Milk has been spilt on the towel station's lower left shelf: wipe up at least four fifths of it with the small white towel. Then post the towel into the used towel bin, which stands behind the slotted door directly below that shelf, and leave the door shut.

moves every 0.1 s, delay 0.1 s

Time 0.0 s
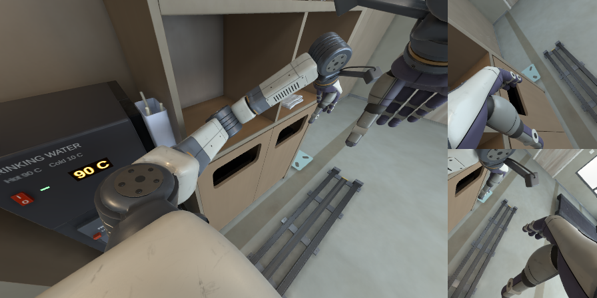C544 R563545307500600500579500562096t515488623i521606624m504606625r487607622l472604602e596512228 L584574368500600500421500439096t515512623i521394624m504394625r487393622l472396602e499575355 E552544

hold
L505507499500499501500
L513518497501498503500
L522533493501497504500
L528544490502496505500
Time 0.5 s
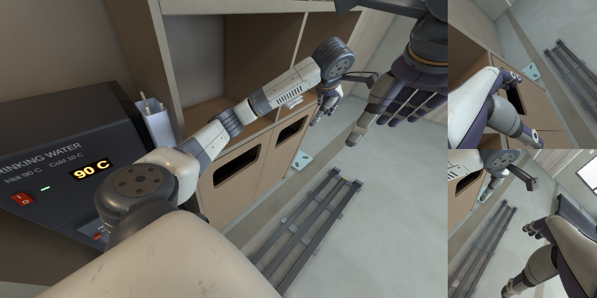C544 R564545307500600500579500562096t515488623i521606624m504606625r487607622l472604602e597512228 L587578367497600501422498437096t515512623i521394624m504394625r487393622l472396602e500576354 E552544

L529552488503495506500
L528555486503495506500
L525556484504495505500
L522557482504495504500
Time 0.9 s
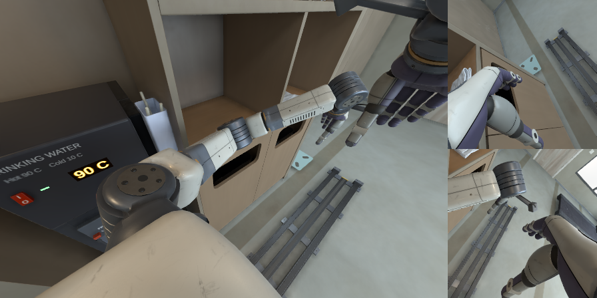C544 R563545307500600500579500562096t515488623i521606624m504606625r487607622l472604602e596512228 L597597363490599503426495433096t515512623i521394624m504394625r487393622l472396602e508582349 E552544

L517558480505495504500
L512558478505495503500e509522484
L507557476506495502500
L502557475506495502500
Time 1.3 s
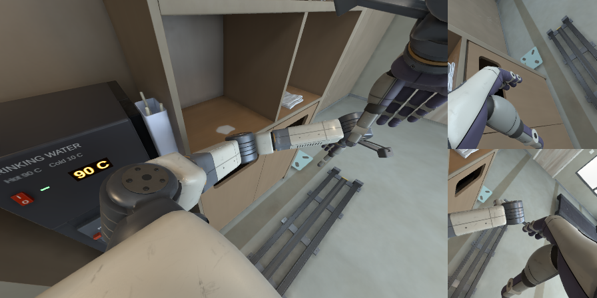C544 R563545307500600500579500562096t515488623i521606624m504606625r487607622l472604602e596512228 L603619356485598509431496428096t515512623i521394624m504394625r487393622l472396602e513591342 E552544

L497557472506496501500
L492555471507497500500
L486553469507497499500
L481551468508497499500e487528488
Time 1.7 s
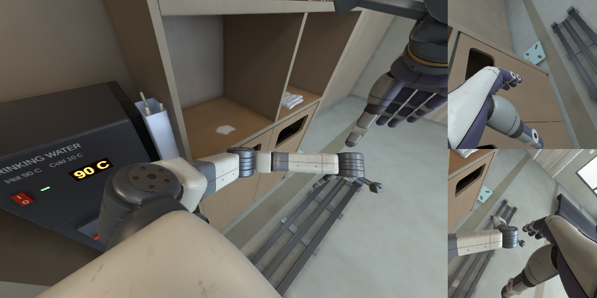C544 R563545307500600500579500562096t515488623i521606624m504606625r487607622l472604602e596512228 L602640345483597516435501424096t515512623i521394624m504394625r487393622l472396602e513601336 E552544

L477549467508497499500e485527489
L474547467508498498500e483526488
L471546466508499498500e481528486
L469544468508499497500e480526486
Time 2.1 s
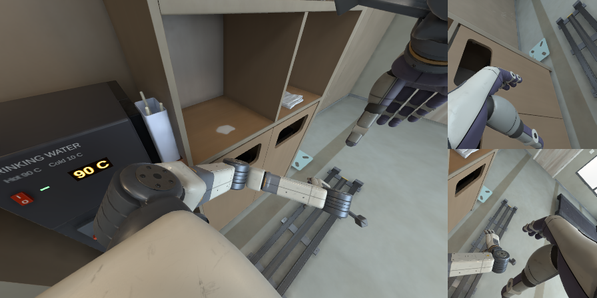C544 R563545307500600500579500562096t515488623i521606624m504606625r487607622l472604602e596512228 L593659333485595526438511422096t515512623i521394624m504394625r487393622l472396602e507612332 E552544

L467545467508499497500e480526485
L466544468508499497500e480524484
L465543468508500498500e481523482
L464542468507500497500e480522481
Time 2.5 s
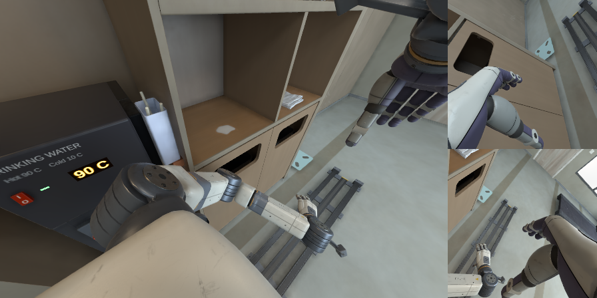C544 R563545307500600500579500562096t515488623i521606624m504606625r487607622l472604602e596512228 L581675321488593536439522424096t515512623i521394624m504394625r487393622l472396602e500621326 E552544

L463541469507500497500e480521481
L461541470507500497500e480520480
L461540471506500497500e480519479
L459540471506501496500e480517478
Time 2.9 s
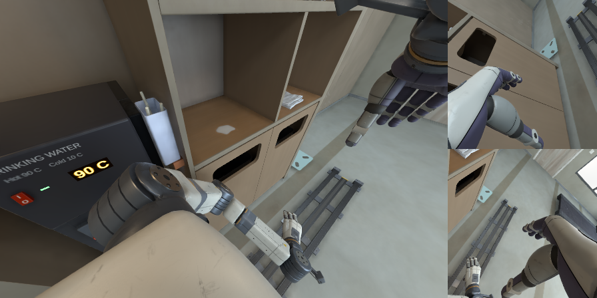C544 R563545307500600500579500562096t515488623i521606624m504606625r487607622l472604602e596512228 L567690310492589545440531426096t515512623i521394624m504394625r487393622l472396602e492629319 E552544

L459539471506501496500
L458538471506501496500
L457537471505501496500
L456537472505501496500e481514473
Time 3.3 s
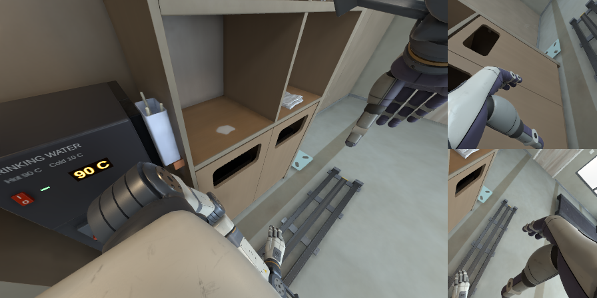C544 R563545307500600500579500562096t515488623i521606624m504606625r487607622l472604602e596512228 L552705299497586551441540430096t515512623i521394624m504394625r487393622l472396602e485636310 E552544

L455536473505502496500e483512472
L456535474505502496500e484511470
L460530478504502496500e485509472
L468524482503501497500
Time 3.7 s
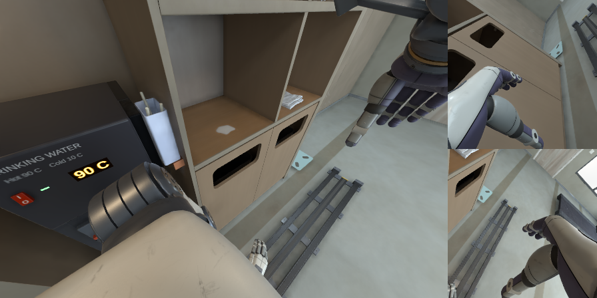C544 R563545307500600500579500562096t515488623i521606624m504606625r487607622l472604602e596512228 L535718289503582557442548434096t515512623i521394624m504394625r487393622l472396602e478641299 E552544

L480514490
L491507495
L498502499500500500500
hold
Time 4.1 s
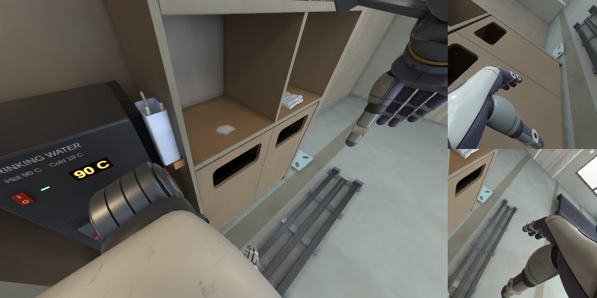C544 R563545307500600500579500562096t515488623i521606624m504606625r487607622l472604602e596512228 L528723286506581559443551436096t515512623i521394624m504394625r487393622l472396602e474643292 E552544

hold
hold
R499502500500500502500
R498505499501501507500
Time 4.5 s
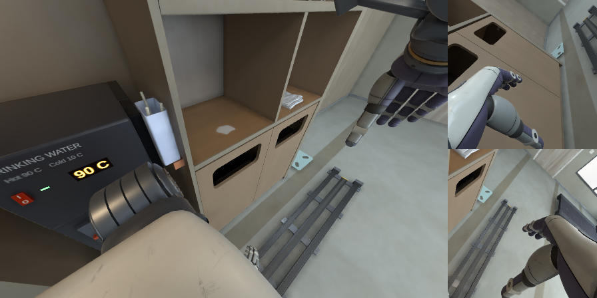C544 R563545307500600500579500562096t515488623i521606624m504606625r487607622l472604602e596512228 L528723286506581559443551436096t515512623i521394624m504394625r487393622l472396602e474643292 E552544

R496510498501502513500e511509494
R494515496502503520500e516513489
R490518494502505528500e520517485
R486519492502507536500e525524481
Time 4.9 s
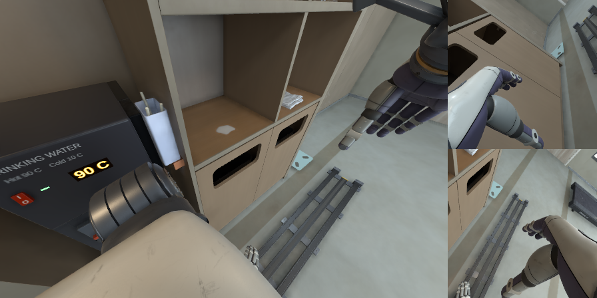C544 R561549306481598502579514560096t515488623i521606624m504606625r487607622l472604602e600515227 L528723286506581559443551436096t515512623i521394624m504394625r487393622l472396602e475643292 E552544

R483516490502510543500e528530477
R482511488501514549500e530536473
R482503486498518555500e530541468
R485494485495522560500e529544462
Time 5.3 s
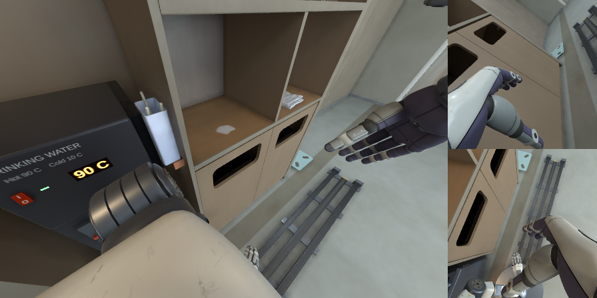C544 R552553302432573510567556549096t515488623i521606624m504606625r487607622l472604602e610526218 L528723286506581559443551436096t515512623i521394624m504394625r487393622l472396602e474643292 E552544

R492486485491526564500e526547458
R503478486487529568500e522548453
R517474487483531571500e517551449 L500500500
R533474489479532573500e511548445
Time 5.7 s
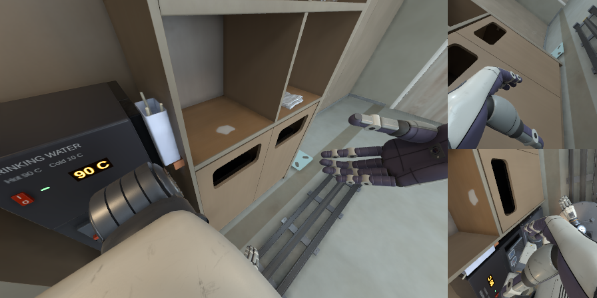C544 R549545298407504536513596524096t515488623i521606624m504606625r487607622l472604602e620542204 L528724286506581559443551436096t515512623i521394624m504394625r487393622l472396602e474643292 E552544

R548478490476532574500e506548441
R561486491474531574500e499541442
R570498490472530573500
R575512487472528571500
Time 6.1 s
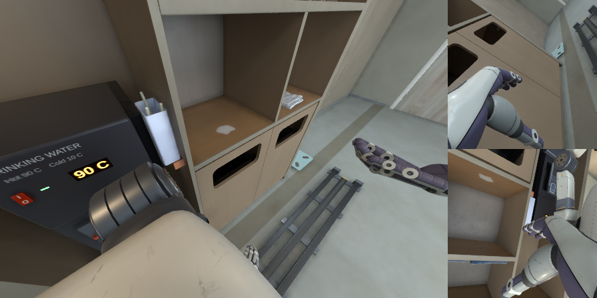C544 R566536296447454571440580508096t515488623i521606624m504606625r487607622l472604602e622559182 L528723286506581559443551436096t515512623i521394624m504394625r487393622l472396602e474643292 E552544

R576525484472526570500
R572536481474525566500
R564544478476523561500
R555549474478522555500
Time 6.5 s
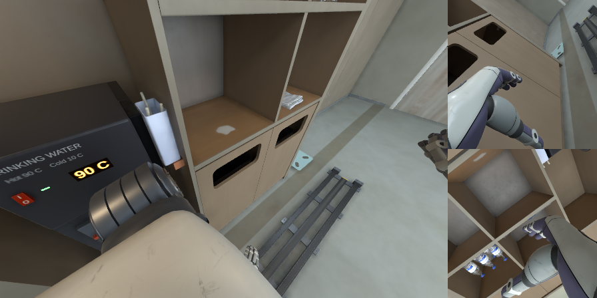C544 R599546291524475594403498524096t515488623i521606624m504606625r487607622l472604602e617569162 L528724286506581559443551436096t515512623i521394624m504394625r487393622l472396602e474643292 E552544

R543549473481519549500
R533546474484517541500
R525541476486515535500
R517533480489512527500
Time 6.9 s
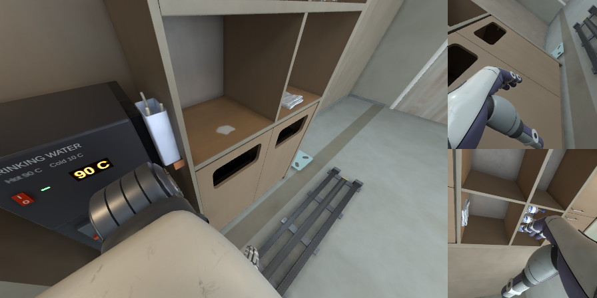C544 R616566281548522585428453552096t515488623i521606624m504606625r487607622l472604602e611572147 L528724286506581559443551436096t515512623i521394624m504394625r487393622l472396602e474643292 E552544

R511524484492509519500
R506515491495505511500
R503507496498502505500
hold
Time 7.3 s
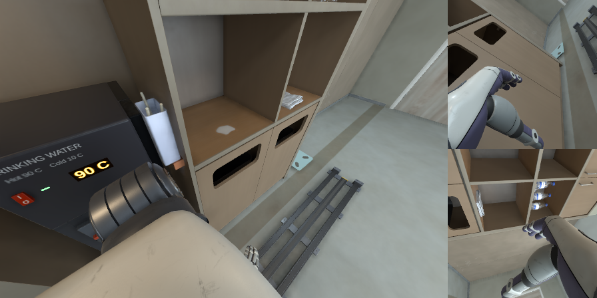C544 R621576275549541577447444564096t515488623i521606624m504606625r487607622l472604602e607570141 L528724286506581559443551436096t515512623i521394624m504394625r487393622l472396602e474643292 E552544

R500500500
hold
hold
B501500502
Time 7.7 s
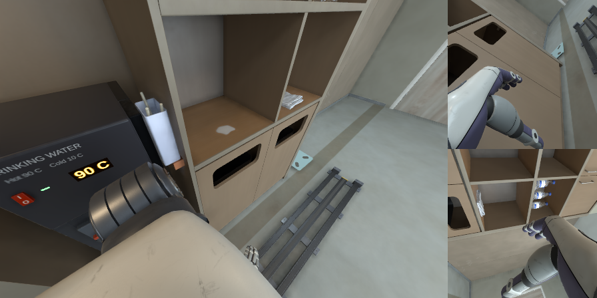C544 R621576275548541577447444564096t515488623i521606624m504606625r487607622l472604602e607570141 L528724286506581559443551436096t515512623i521394624m504394625r487393622l472396602e474643292 E552544

B506500509
B512500520
B520500531
B526500541
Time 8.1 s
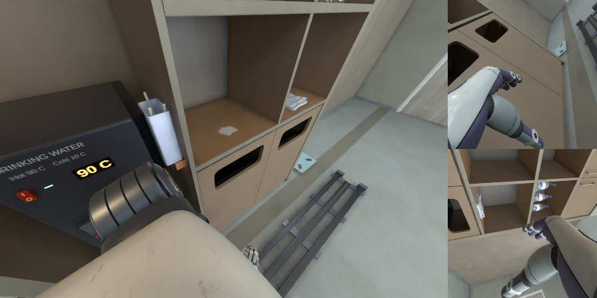C543 R621576275549541577447444563096t515488623i521606624m504606625r487607622l472604602e606570139 L528723286506581559443551436096t515512623i521394624m504394625r487393622l472396602e475643292 E552544

B533499550
B539497559
B544495566
B548492572
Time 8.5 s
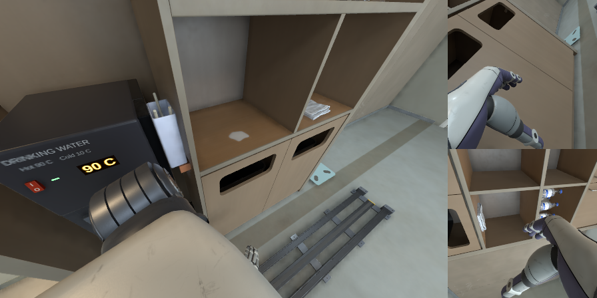C544 R621576275549541577447444563096t515488623i521606624m504606625r487607622l472604602e603570137 L528724286506581559443551436096t515512623i521394624m504394625r487393622l472396602e474643291 E552544

B551489577
B554486581
B555482583
B554478584
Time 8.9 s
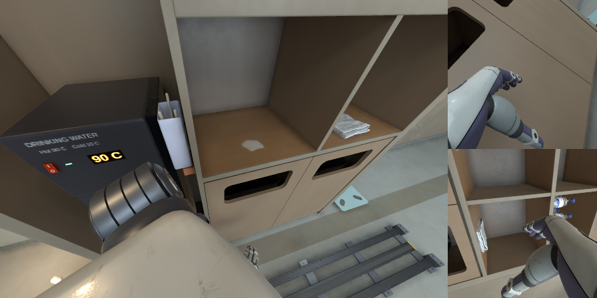C544 R621576275548541577447444564096t515488623i521606624m504606625r487607622l472604602e602570137 L528724286506581559443551436096t515512623i521394624m504394625r487393622l472396602e474643292 E552544

B552476583
B550473582
B546471579
B542471575
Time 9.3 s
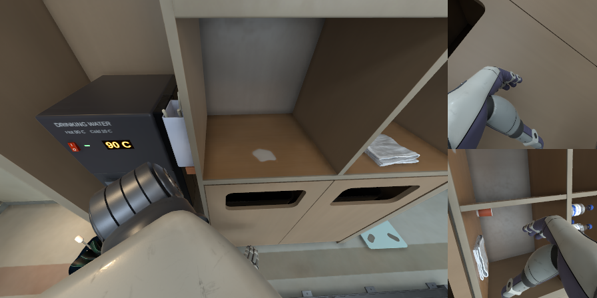C544 R621576275548541577447444564096t515488623i521606624m504606625r487607622l472604602e602570137 L528724286506581559443551436096t515512623i521394624m504394625r487393622l472396602e474643292 E552544

B535472568
B530473562
B525476553
B519480543
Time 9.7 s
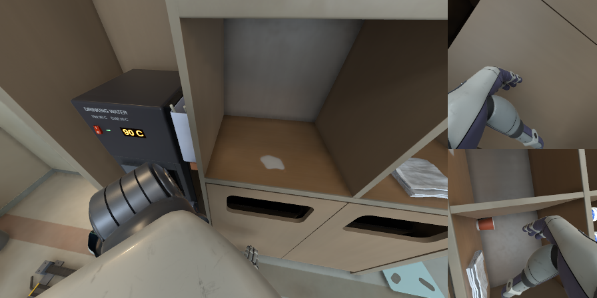C544 R621576275548541577447444564096t515488623i521606624m504606625r487607622l472604602e604570139 L528724286506581559443551436096t515512623i521394624m504394625r487393622l472396602e474643292 E552544

B514483534
B509489524
B505494513
hold
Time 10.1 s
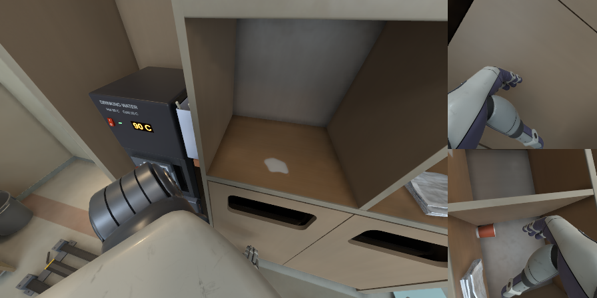C544 R621576275548541577447444563096t515488623i521606624m504606625r487607622l472604602e606570141 L528724286506581559443551436096t515512623i521394624m504394625r487393622l472396602e474643292 E552544

hold
hold
hold
hold
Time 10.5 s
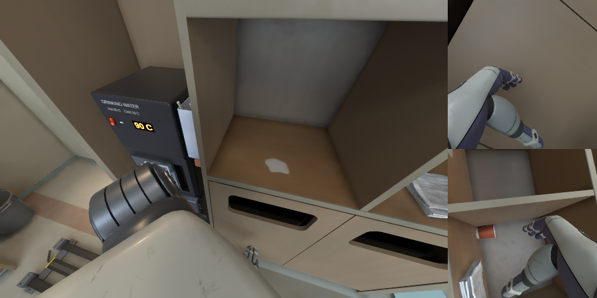C544 R621576275548541577447444563096t515488623i521606624m504606625r487607622l472604602e607570141 L528724286506581559443551436096t515512623i521394624m504394625r487393622l472396602e475643292 E552544

hold
hold
E498500
E482501
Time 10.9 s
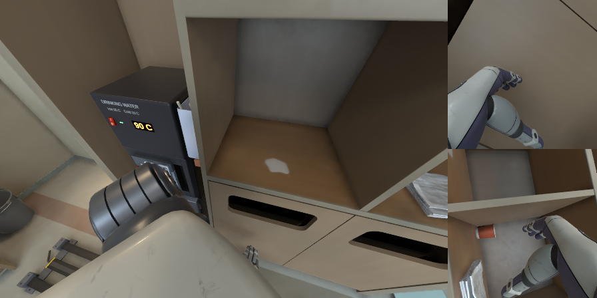C544 R621576275548541577447444563096t515488623i521606624m504606625r487607622l472604602e607570141 L528724286506581559443551436096t515512623i521394624m504394625r487393622l472396602e475643292 E552544

E453503
E418505
E390507
E379507
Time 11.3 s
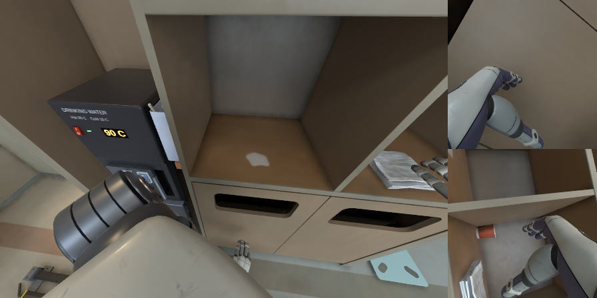C544 R609576299532541585435444551096t515488623i521606624m504606625r487607622l472604602e623570165 L516723291494581559457551425096t515512623i521394624m504394625r487393622l472396602e462642286 E540544

E386507
E410505
hold
hold
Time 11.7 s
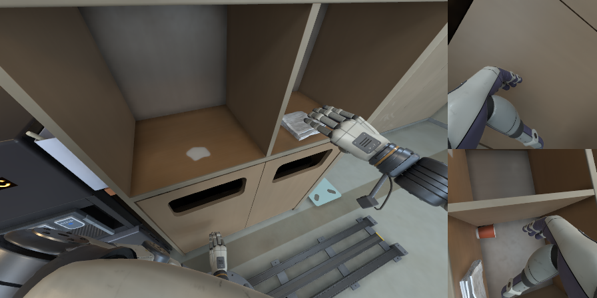C546 R568575340491541591419444518096t515488623i521606624m504606625r487607622l472604602e639569226 L488723292469581550494551414096t515512623i521394624m504394625r487393622l472396602e442642264 E514546

hold
hold
hold
hold
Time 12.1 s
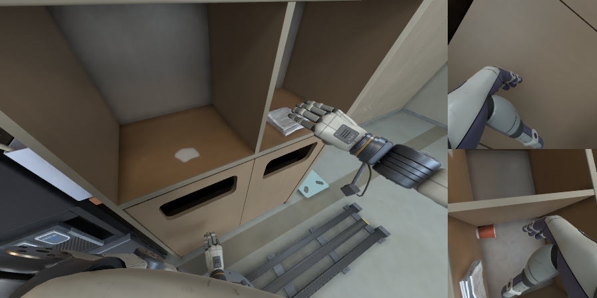C546 R562575344486541590418444514096t515488623i521606624m504606625r487607622l472604602e639569233 L485723292466581548499551414096t515512623i521394624m504394625r487393622l472396602e440642261 E511546

hold
R500503507496503501500
R501505514492507502500
R501508523488510504500
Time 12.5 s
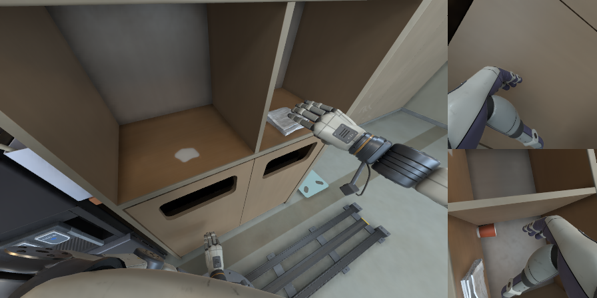C546 R562576345488544589419444517096t515488623i521606624m504606625r487607622l472604602e639569234 L485723292466581548499551414096t515512623i521394624m504394625r487393622l472396602e440642261 E511546

R502509528485512504500
R502509531483513505500
R503508532482513504500
R503507532482512505500
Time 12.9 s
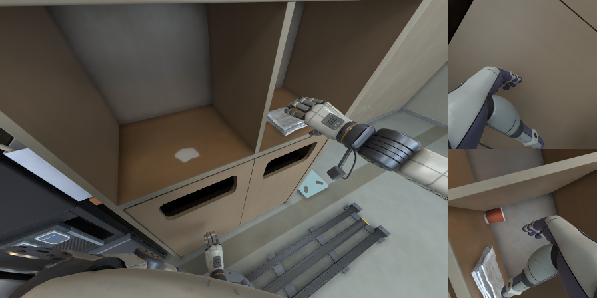C546 R563580355498560580427445540096t515488623i521606624m504606625r487607622l472604602e637569245 L485723292466581548499551414096t515512623i521394624m504394625r487393622l472396602e440642261 E511546

R504506533481512504500
R505505533481511504500
R505504533480510503500
R506503533480508504500
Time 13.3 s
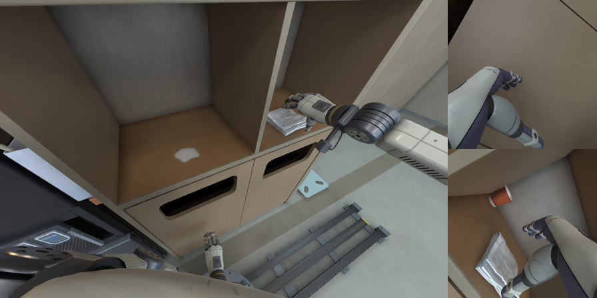C546 R565583367505578562437454563096t515488623i521606624m504606625r487607622l472604602e632566259 L485723292466581548499551414096t515512623i521394624m504394625r487393622l472396602e440642261 E511546

R506503533480508504500
R507504532480508504500
R506505531480508503500
R506506529481507504500
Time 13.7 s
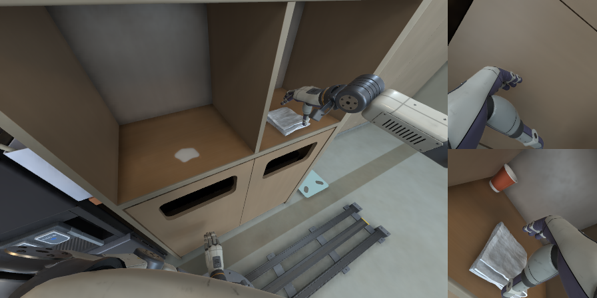C546 R567585378506592538447470579096t515488623i521606624m504606625r487607622l472604602e625561273 L485723292466581548499551414096t515512623i521394624m504394625r487393622l472396602e440642261 E511546

R507507529481507504500
R507507528482507504500
R507508526482506504500
R506507521485505504500
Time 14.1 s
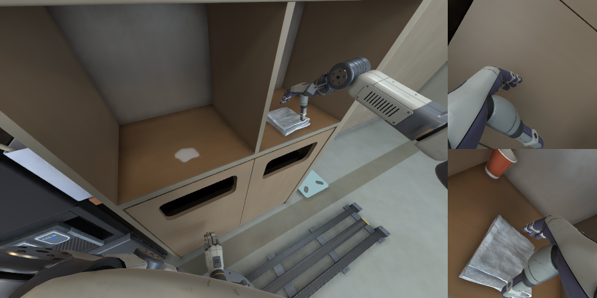C546 R569588388503599514455489589096t515488623i521606624m504606625r487607622l472604602e614558286 L485723292466581548499551414096t515512623i521394624m504394625r487393622l472396602e440642261 E511546

R505506516488504503500
R503504509
R502501503498501501500
R501500500
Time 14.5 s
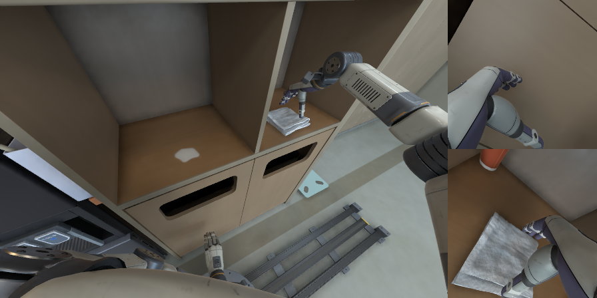C546 R571590393500600500459500591096t515488623i521606624m504606625r487607622l472604602e604556294 L485723292466581548499551414096t515512623i521394624m504394625r487393622l472396602e440642261 E511546

hold
hold
R499505504
R497513509500500499500
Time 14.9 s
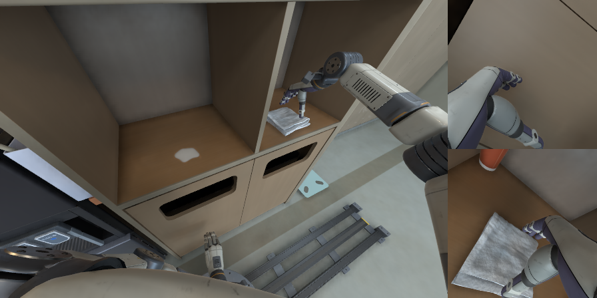C546 R571590393500600500459500591096t515488623i521606624m504606625r487607622l472604602e604556294 L485723292466581548499551414096t515512623i521394624m504394625r487393622l472396602e440642261 E511546

R495521512
R494525512
R496525509
R498524506
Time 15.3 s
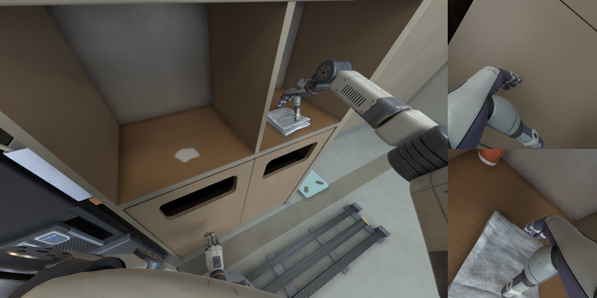C546 R569597397500600500459500591096t515488623i521606624m504606625r487607622l472604602e600559297 L485723292466581548499551414096t515512623i521394624m504394625r487393622l472396602e440642261 E511546

R499519503
R500512501
R500507500
hold
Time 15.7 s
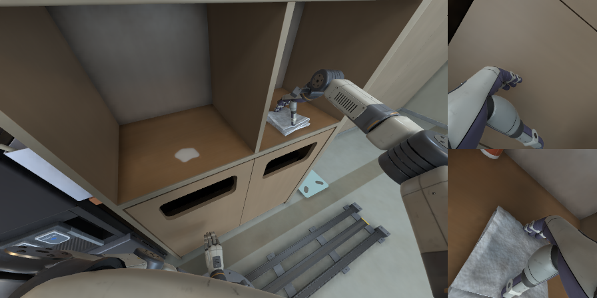C546 R569603398500600500459500591096t515487623i521606624m504606625r487607622l472604602e598563298 L485723292466581548499551414096t515512623i521394624m504394625r487393622l472396602e440642261 E511546

hold
R500504500
hold
hold
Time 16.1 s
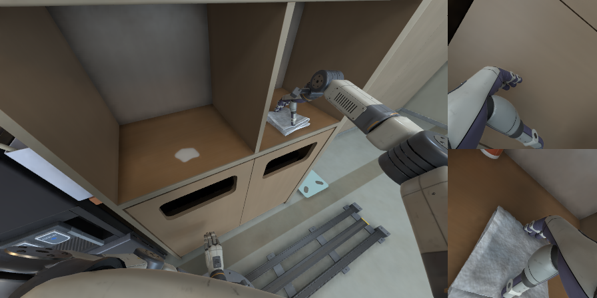C546 R569603399500600501459500591096t515487623i521606624m504606625r487607622l472604602e598563298 L485723292466581548499551414096t515512623i521394624m504394625r487393622l472396602e440642261 E511546

Rt501506501i500496501m500495500r500495500l500497502
hold
Ri500494501m500494500r500495500l500497502
Rt500510502i500493501m500494501r500495500l500496502
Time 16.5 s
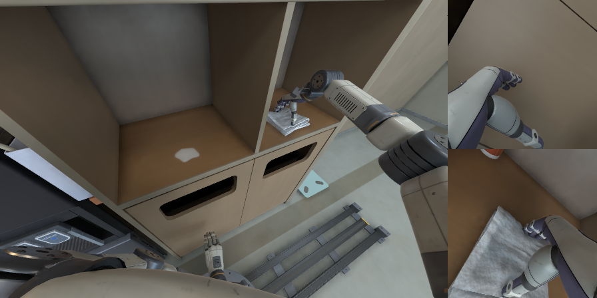C546 R569603398500600501459500591096t515489623i521603625m504603625r487603622l472602604e598563298 L485723292466581548499551414096t515512623i521394624m504394625r487393622l472396602e440642261 E511546

Rt500510502i500493501m500494501r500495500
Rt500510501i500494500m500494500r500495500l500497501
Ri500495500m500495500r500495500
Rt500507500i500495500m500495500r500495500
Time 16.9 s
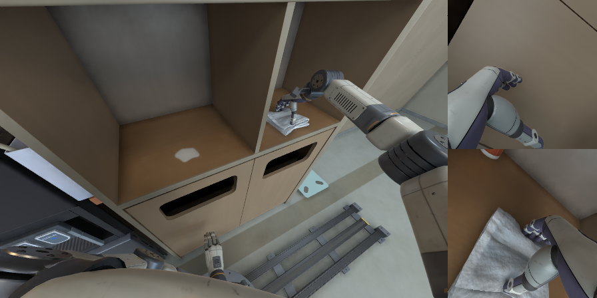C546 R569603398500600500459500591087t515495624i521596625m504597625r488597621l472598606e598563298 L485723292466581548499551414096t515512623i521394624m504394625r487393622l472396602e440642261 E511546

Rt500508500i500494500m500494500r500494500l501491504
Rt500508500i500494500r500494500l501485504
Rt501508500i500494500m500495500r500494500
Rt501508501i500494501m500495501r500494500l500494500
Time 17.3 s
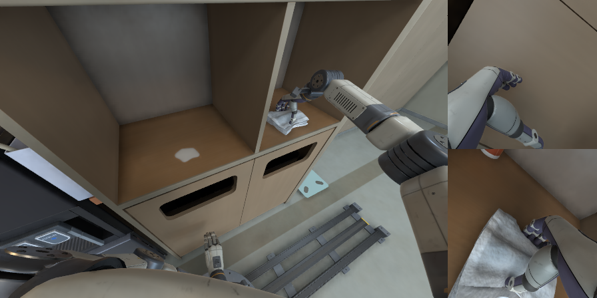C546 R569603398500600500459500591075t514501624i521591625m504592625r488591621l473586610e598563298 L485723292466581548499551414096t515512623i521394624m504394625r487393622l472396602e440642261 E511546

Rt501508501i500494501m500495501r500494500l500497499
Ri500494500m500495500r500495500l500496500
Ri500497500m500495500r500495500l500495500
Ri500496500m500495500r500495500l500494500
